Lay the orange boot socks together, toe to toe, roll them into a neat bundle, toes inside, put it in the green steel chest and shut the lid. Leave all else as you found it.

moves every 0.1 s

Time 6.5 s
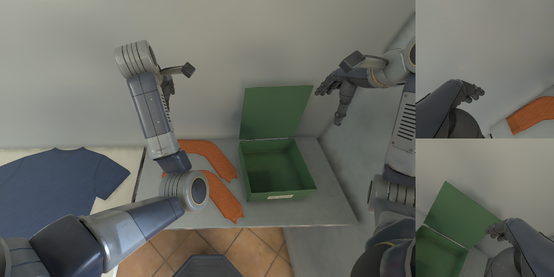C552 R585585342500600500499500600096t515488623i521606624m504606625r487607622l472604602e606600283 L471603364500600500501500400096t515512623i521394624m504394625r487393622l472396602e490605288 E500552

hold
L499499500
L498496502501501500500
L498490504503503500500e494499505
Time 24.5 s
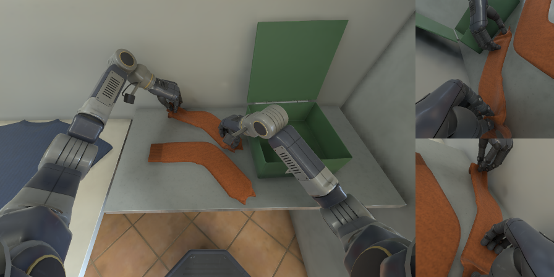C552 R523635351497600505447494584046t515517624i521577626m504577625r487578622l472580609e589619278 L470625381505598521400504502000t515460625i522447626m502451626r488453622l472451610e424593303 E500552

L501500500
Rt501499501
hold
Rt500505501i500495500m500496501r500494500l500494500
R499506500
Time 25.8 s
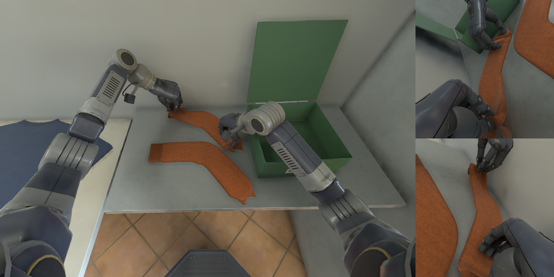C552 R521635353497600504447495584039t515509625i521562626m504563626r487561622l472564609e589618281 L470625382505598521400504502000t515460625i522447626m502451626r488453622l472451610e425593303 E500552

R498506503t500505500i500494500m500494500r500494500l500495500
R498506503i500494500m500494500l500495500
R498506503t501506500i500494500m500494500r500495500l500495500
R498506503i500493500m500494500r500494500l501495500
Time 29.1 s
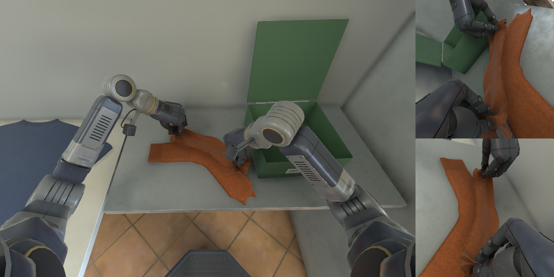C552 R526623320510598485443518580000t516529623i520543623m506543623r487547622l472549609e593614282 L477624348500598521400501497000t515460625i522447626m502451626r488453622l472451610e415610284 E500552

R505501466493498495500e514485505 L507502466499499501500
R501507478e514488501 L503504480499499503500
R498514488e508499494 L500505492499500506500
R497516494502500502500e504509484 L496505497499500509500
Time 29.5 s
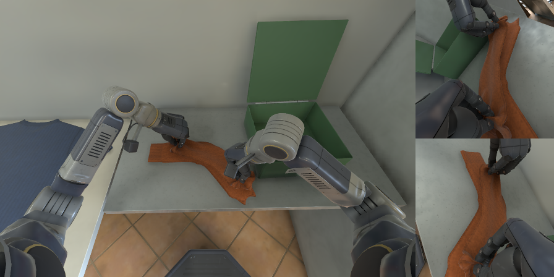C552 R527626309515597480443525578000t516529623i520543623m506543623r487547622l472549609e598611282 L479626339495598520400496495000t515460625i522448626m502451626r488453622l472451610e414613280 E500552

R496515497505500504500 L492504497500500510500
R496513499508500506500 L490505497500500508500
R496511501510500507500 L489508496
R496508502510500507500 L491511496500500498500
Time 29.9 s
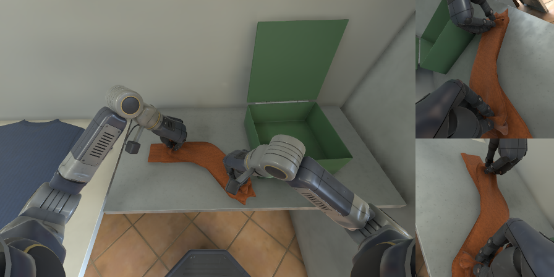C552 R524633309507599490441512580000t516529623i520543623m506543623r487547622l472549609e599617269 L474629338484597520401485495000t515460625i522448626m502451626r488453622l472451610e413612280 E500552

R496506502509500506500t503530488 L494513497501500493500
R497504502506500504500 L496512498501500490500
R499503501503500502500 L499509498500500489500
R500502500501500501500 L500505499500500493500
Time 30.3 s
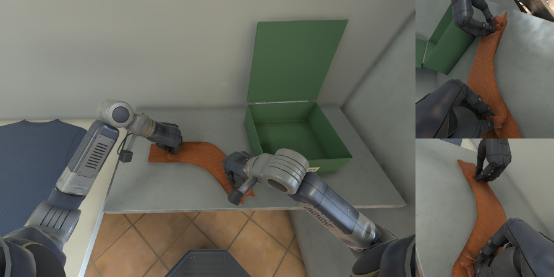C552 R523635311501600500441501581000t516529623i520543623m506543623r487547622l472549609e600621260 L473634337495598521400496495000t515460625i522448626m502451626r488453622l472451610e414618271 E500552

hold
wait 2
L501502499
Rt503529489 Li496523490
R502501497502500501500t502523493i499494497m498500499r499505501l499505501 L499502499500500498500t503474488i497514494m502504497r499496500l498494501
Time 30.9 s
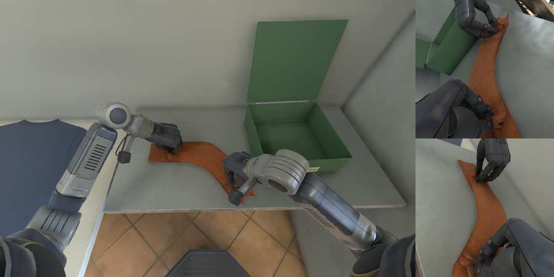C552 R523635311500600500441500581000t516529623i520543623m506543623r487547622l472549609e600621260 L473634337499598521400500495000t515460625i522448626m502451626r488453622l472451610e414619271 E500552

R504502495504500503500t500506499i501513502m498515502r499514501l497517502 L496502499500500495500t501502498i499491501m501485501r498477503l497480502
R504501494504500503500t499489501i501528502m499529502r500523501l499524501 L494501499t501525500i500475500m500468501r500466501l500467500
R504501495t499483502i501530501m499532503r501523500l501523499 L495501499t501532500i500472499m500471500r500474500l501472499
R503501495t499480502i500526500m499524500r501513499 L496501500t500529500i500476498m502484499r502489498l502485498
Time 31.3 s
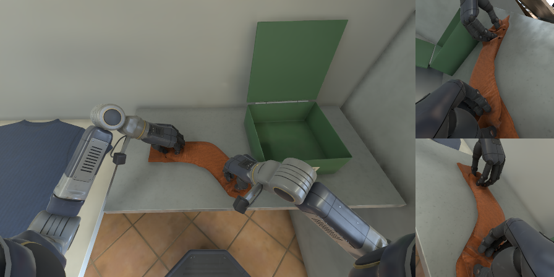C552 R524635310497600505441494581027t515526624i521567625m505569626r487569623l471572611e603621253 L471635337504598521400505495037t515478625i521428626m502424627r487423623l471421611e414620268 E500552

R503502495t500484500i500518498m499515498r501509499l502508499 L496501500500500500500t500517498i500480496m502491498r501493498l502493498
R503502495t500486500i500506500m500509498 L495500499t500511499i500487497
R504502494t500487500i500498501m500502500 L495500498i500496500m500497500
R503502494t500494501i500500501m500502501 L496500499i500505502l500499500
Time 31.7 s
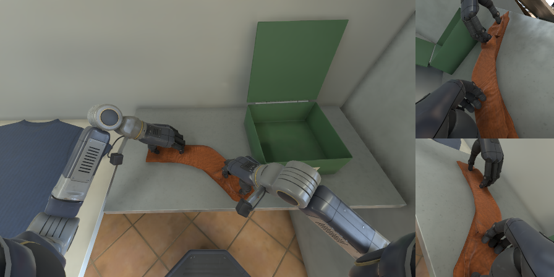C552 R526635308497600504441494581052t515516624i521581625m504584624r488578622l473580610e604620251 L469635337504598521400505495066t515494624i521409623m504416625r488416622l472414609e414621267 E500552

R503502495t501507500i500498500m500499501 L497499499t501499500r500504500l500505500
R503502496t501516498i500495499m500497500 L497499499t501491501i500507501m500502500
R503502497t502522496i500491499m500494499 L497500500t501486500i500508500m500503499r500504500
R502502498r500499500l500499500 L497500500m500504499r500503500l500502500
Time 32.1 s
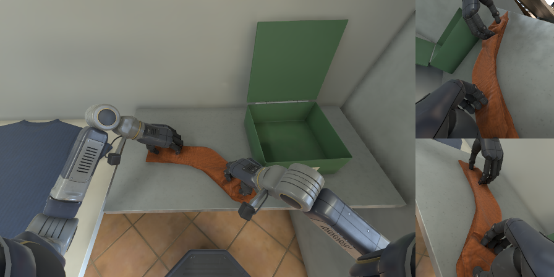C552 R527635306497600504441495581034t515529622i521576625m504581625r488578622l473580610e605619249 L468635337504598521400505495054t515487624i521418625m504418625r488420622l472419609e413621267 E500552

R501500498t501507499m500496500r500497500l500497500 L498500499i500505500m500504500r500504500l500503500
R501495497t500498501r500495500l500495500 L498496499i500503500m500504500r500506500l500505500
R502489496t499494503i500500501 L498490499t500500501r500505500l500505500
R503480498500497500500t499494502r500496500l500497500 L499480499500502500500i500502500m500503500r500505500l500504500
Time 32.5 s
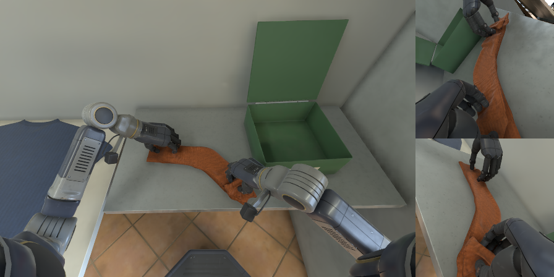C552 R527633305497600504441495581026t516534622i521573625m504577625r488574622l473575610e606619249 L467633337504598521400505495042t516480624i521423625m504423625r488426622l472424609e412620267 E500552

R504472501499493499500m500499501l500498500 L500472498500504501500t499509500i500494500m500494500r500490500l500491500
R505463503499490499500t499484502i500504500m500501501r500505500l500505500 L504465497499506501500t500509500i500493500m500493501l501491500e489477524
R507456504499487499500 L510462495498509502500l501493500
R514454504499486499500t500489501m500501500 L521471489498513503500t500503500l500497500
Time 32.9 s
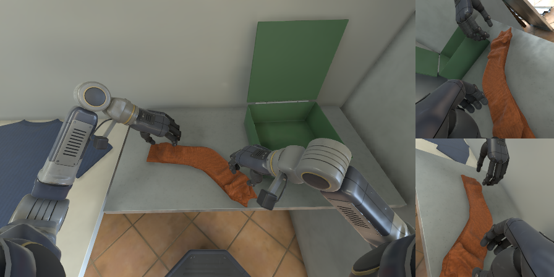C552 R529620306498600503432496573038t515523624i521575625m504577626r488575622l473577610e608613264 L468620336504598519400503502055t515488624i521418625m504417625r488417622l473417609e408611277 E500552

R522456503499487499500 L532486483498516503500l499497500
R534465501499489499500 L538496479497518503500
R544476500499491500500 L539500478497518504500l500499500
R550483500499493500500e516494471 L539502479498517504500
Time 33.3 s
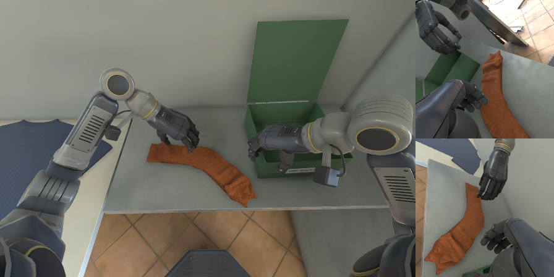C552 R544602308499600501418498558046t515517625i521577625m504577625r488578622l473580610e615603265 L484615328502599514405498530058t515490624i521417625m504416626r488416622l472413609e414606288 E500552

R551487499499494499500e517490470 L540501479498517503500
R551488499499495499500e519484468 L539501479497518503500
R551488500499495499500e519478469 L538502480497518504500
R547489500500495499500e515478473 L539502480498517504500
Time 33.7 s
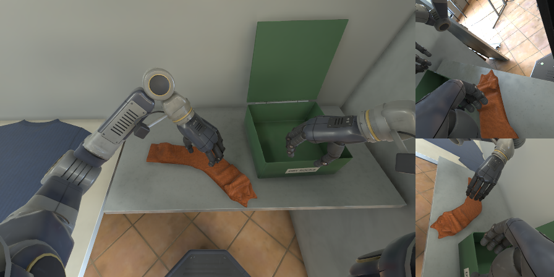C552 R567596308500600500414499551046t515517625i521577625m504577625r488578622l473580610e623597251 L501616319500600510417494555058t515490624i521417625m504416626r488416622l472413609e425601298 E500552

R541491499500495500500e512479477 L539502479498517503500
R525494499e509482485 L538506479497516502500
R508497499e504491496 L536510480498515503500
L531513482498513502500
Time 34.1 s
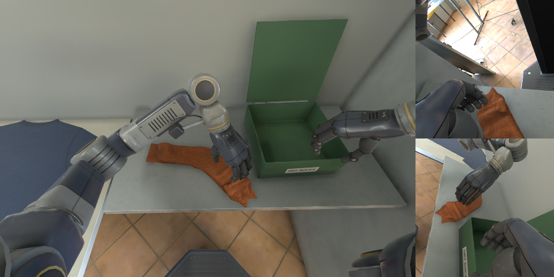C552 R578594308499600500412499547046t515517625i521577625m504577625r488578622l473580610e626590244 L516618312497600507431493572058t515490624i521417625m504416626r488416622l472413609e440597306 E500552

R498500499500500499500 L526513485499510501500
L516508490499506501500
L505502496500502500500
hold
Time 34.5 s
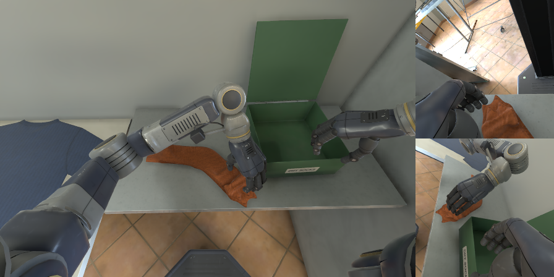C552 R578594308500600500412500547046t515517625i521577625m504577625r488578622l473580610e626590244 L526622306495600505441493581058t515490624i521417625m504416626r488416622l472413609e448597307 E500552

hold
L499500499
hold
R498500499
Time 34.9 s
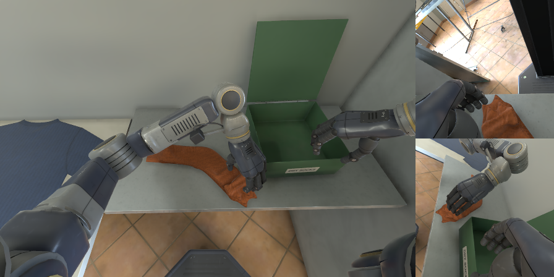C552 R578594308500600500412500547046t515517625i521577625m504577625r488578622l473580610e627590244 L526622306496600506441493581058t515490624i521417625m504416626r488416622l472413609e448597306 E500552

L499500499
hold
hold
R499499499 L503507489500498500500t500497500i500503500m500503500r500502500l500503500e499503498
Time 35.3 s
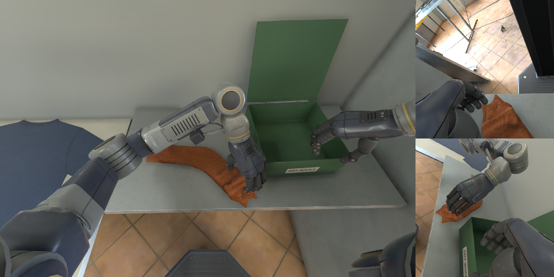C552 R578594308500600500412500547046t515517625i521577625m504577625r488578622l473580610e626590244 L526623306496600506441493580058t515490624i521417625m504417626r488416622l472413609e448597306 E500552

L506516481500496500500t500495500i500505500m500505500r500505500l500505500
L505522484500495500500t500495500i500505500m500505500l500505500
L502525491500495500500t500495500i500505500m500506499r500505500l500505500
L500521496500496500500t500496500i500505500m500506499r500505500l500505500
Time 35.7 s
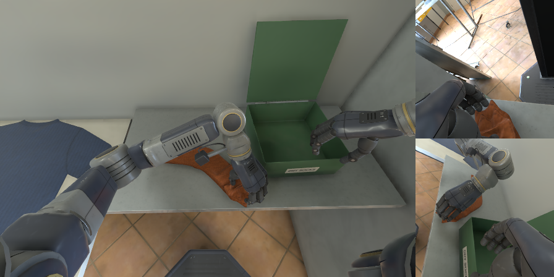C552 R578594308500600500412500547046t515517625i521577625m504577625r488578622l473580610e626590244 L529633300495600505435493576046t515484624i521423625m504423625r488422622l472420609e447603303 E500552

L499514499500497499500t500496500i500504500m500505500r500505500l500505500
L499507500t500496500i500505500m500504500r500505500l500505500
L498503500t500496500i500504500m500504500r500505500l500505500
Lt500496500i500504500m500504500r500505500l500505500
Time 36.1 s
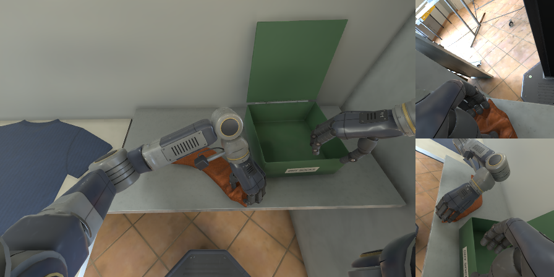C552 R578594308500600500412500547046t515517625i521577625m504577625r488578622l473580610e626590245 L529635301496600505434494575037t515480624i521427625m504429625r488428622l472427609e446605302 E500552

Lt500496500i500504500m500504500r500505500l500505500
L498503501t500495500i500504500m500504500r500505500l500505500
L497503501t500495500i500504500m500504500r500505500l500505500
Lt500495500i500504500m500504500r500505500l500505500
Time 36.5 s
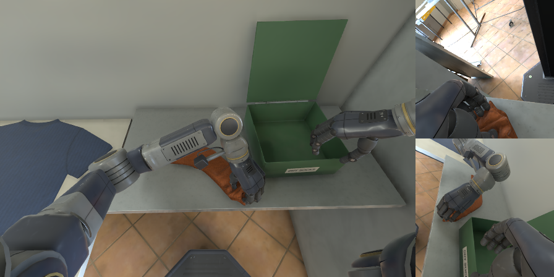C552 R578594309500600500412500547046t515517625i521577625m504577625r488578622l473580610e626590245 L529635301496600504434494574029t515476625i521430625m504434625r488435622l472433609e446605302 E500552

L498502501t500494499i500504500m500504500r500505500l500505500
Lt500494499i500504500m500504500r500505500l500505500
L498503500t500494500i500504500m500504500r500505500l500505500
L498502500i500504500m500504500r500505500l500505500
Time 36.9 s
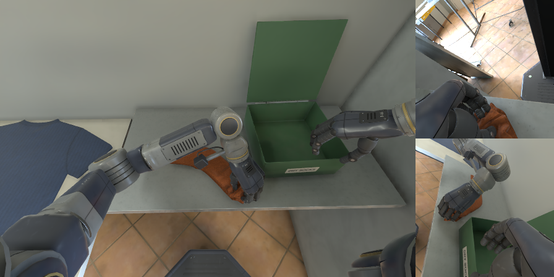C552 R578594308500600500412500547046t515517625i521577625m504577625r488578622l473580610e626590245 L528635301496600505434494575021t515472624i521433625m504438625r488440622l472439609e446605301 E500552

Lt500495500i500504500m500504500r500505500l501505500
L498502501t500494499i500504500m500504500r500505500l501505500
Lt500493499i500504500m500504500r500505500l500505500
L498502500i500505500m500504500r500506500l500505500
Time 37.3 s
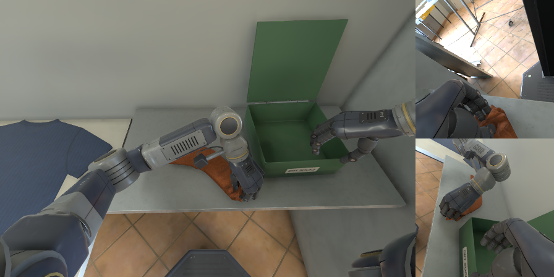C552 R578594308500600500412500547046t515517625i521577625m504577625r488578622l473580610e627590245 L528635301496600505434493575013t515468624i521438625m504443625r488446622l472445609e446605302 E500552

L498501500t500495500i500505500m500504500r500506500l500505500
L496496502497500498500t500495500i500505500m500505500r500505499l500504500
L494488505494500495500t500494500i500505500m500505500
L492480507491500492500t500493500i500505500m500505500
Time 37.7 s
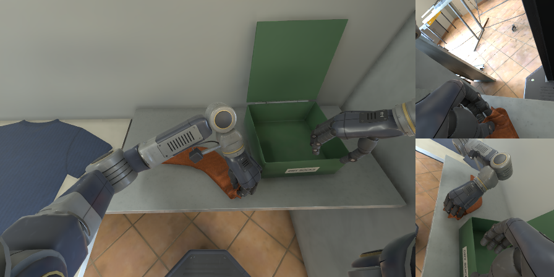C552 R578594308500600500412500547046t515517625i521577625m504577625r488578622l473580610e626590244 L527632303501600499433501575003t515464625i521444626m504448626r487453621l472451609e444605301 E500552

L490476508490500490500t500493500i500506500m500505500r500501500
L488478511489500490500t500491499i500507499m500506499e490499499
L486481514488501490500t500495499i500508498
L484485517488500489500t501487496
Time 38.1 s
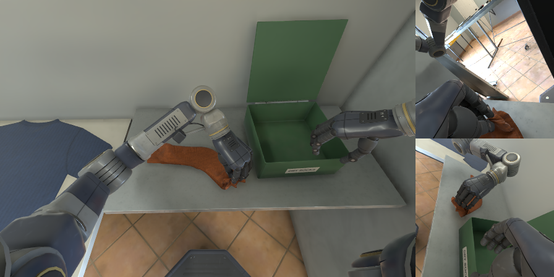C552 R578594308500600500412500547046t515517625i521577625m504577625r488578622l473580610e627590244 L522623308517597481436525573000t514464626i522447626m503450627r487453621l472451609e440606300 E500552

L482489519488500490500t503474490i498513495m501508495
L479496522491500492500t505462482i497519491m502512493
L477503525494500495500t505460480i498521490
L479511522498500499500m500513493
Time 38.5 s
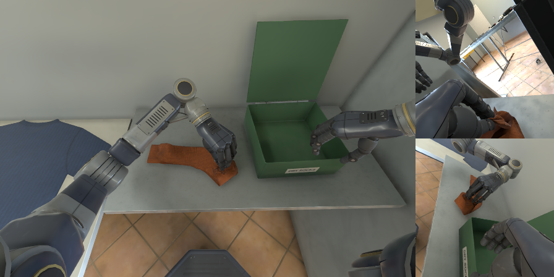C552 R578594308500600500412500547046t515517625i521577625m504577625r488578622l473580610e627590244 L513622318527591470439540568000t516462626i522447626m509449627r487453621l472451609e438606299 E500552

L483517518502500502500
L487521513504500503500
L490519509504500503500
L494511504
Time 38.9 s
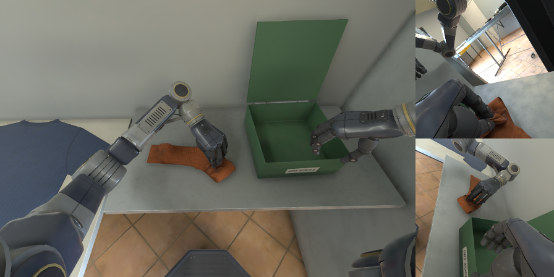C552 R578594308500600500412500547046t515517625i521577625m504577625r488578622l473580610e627590244 L508630323523594474438535570000t515462626i521447626m508449627r487453621l472451609e437606299 E500552

L497503501501500501500
L499500499
hold
hold
L499500499
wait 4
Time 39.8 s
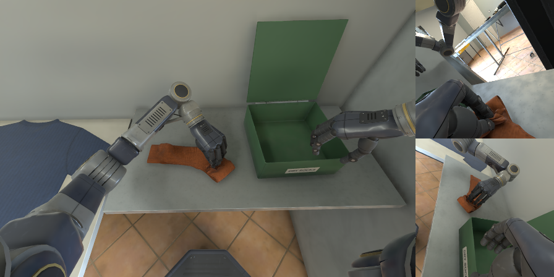C552 R578594308500600500412500547046t515517625i521577625m504577625r488578622l473580610e627590244 L508631324523594474437534570000t515462626i521447626m508449627r487453621l472451609e437606299 E500552

L497499502503500502500e497493504
L494498505506500505500t503469486i499514494m497509495r499495501l499496501e496490506
L492497507506500506500t501495496i500495499m497493499r499486502l497485502
L492496507506500506500t500519499i500480500m498479499r499468502l499472501
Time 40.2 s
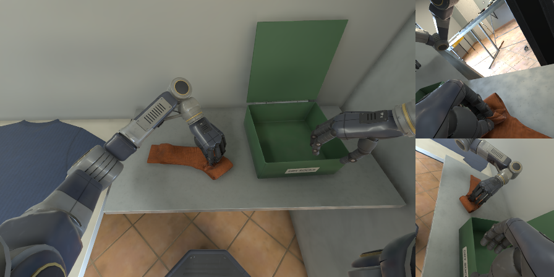C552 R578594308500600500412500547046t515517625i521577625m504577625r488578622l473580610e627590244 L506631326517597480436526572000t515461625i520445626m505447627r487448622l471445611e435603301 E500552

L494490505508500506500t500526500i501473499m499476499r500470500l501475499
L497483501509500507500t500528500i500477499m499482499r501482498l502484499
L502480495510500508500t500513499i500489499m499488499r501494498l502491498
L508482488510500509500i500498500
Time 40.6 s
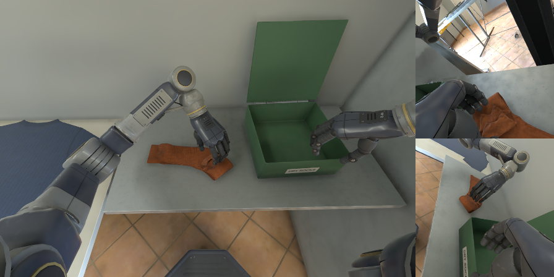C552 R578594308500600500412500547046t515517625i521577625m504577625r488578622l473580610e627590244 L505624327504600495434507574053t515488624i521419625m504421625r487419622l472418610e434598303 E500552

L513488483510500509500m500497500
L515495482509500507500
L509499488505500504500
L502500495
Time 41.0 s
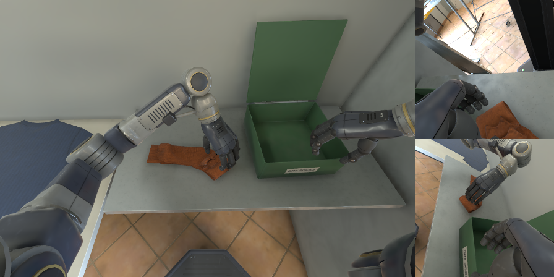C552 R578594308500600500412500547046t515517625i521577625m504577625r488578622l473580610e626590244 L510622322495600505434493574054t515488624i521419625m504419625r487419622l472417609e437596305 E500552

hold
hold
hold
hold
L506508494501500501500t500494501i500505500m500505500r500505500l500506500
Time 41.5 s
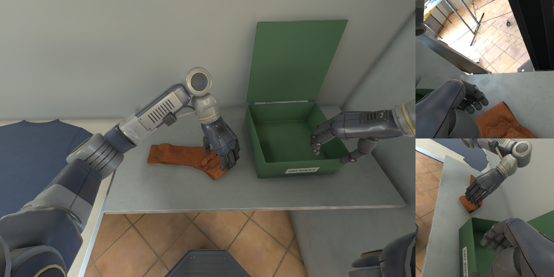C552 R578594308500600500412500547046t515517625i521577625m504577625r488578622l473580610e626590244 L510622322495600505434493574054t515488624i521419626m504419625r487419622l472417609e437596305 E500552

L513517490503501502500e506503500
L511523491503501503500t500495500i500505500m500505500r500505500l500506500
L505526495503501503500t500495500i500505500m500505500r500505500l500506500
L501523497t500496500i500505500m500505500r500505500l500506500
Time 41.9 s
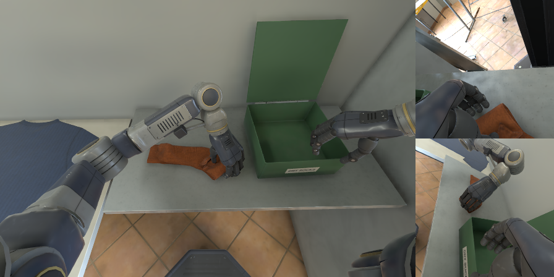C552 R578594308500600500412500547046t515517625i521577625m504577625r488578622l473580610e626590244 L514630319491599508435488575042t515482625i521425626m504425625r487424622l472423609e439599304 E500552

L499516498502500501500t500496500i500506500m500505500r500505500l500506500
L498507499502500501500t500495500i500506500m500505500r500505500l500505500
L499502500502500501500t500495500i500506500m500505500r500506500l500505500
L499503500502500501500t500494500i500506500m500505500r500506500l500505500
